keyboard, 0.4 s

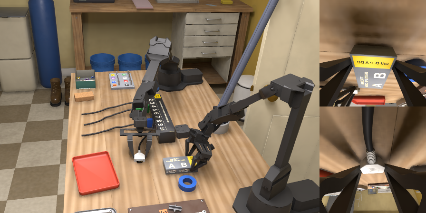R -35 785 963, 4 77 -64, 100 0 6, 39. L 150 779 931, -34 94 -6, 18 0 -98, 65. Camera 800, 3 51 86, 100 -5 0

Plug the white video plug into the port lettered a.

R> r1 w2 i1 x5 L> d1 r4 s1 k1 l1 x6
